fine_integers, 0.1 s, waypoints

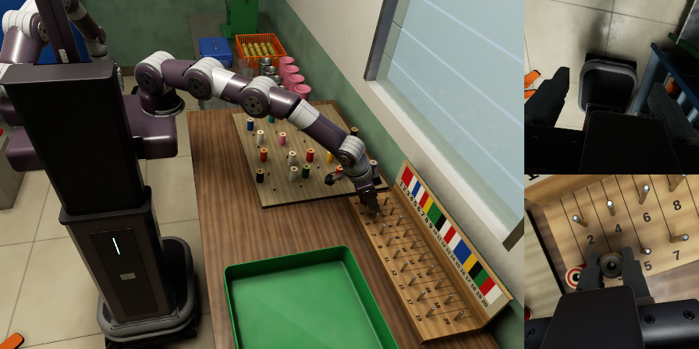R -295 -769 77, -9 -49 -87, -98 19 0, 25. L 514 51 55, 0 0 -100, 0 -100 0, 94. Base. Camera -938 -260 862, 71 -18 -68, -21 -98 5
-29513,-76889,7660,17246,-20885,4612,2485,51363,5090,5532,-31411,5,2,9400,0,0,0

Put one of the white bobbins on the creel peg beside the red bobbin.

-29505,-76846,7134,17328,-20857,4531,2113,51440,5083,5486,-31419,5,3,9400,-3,-15,12
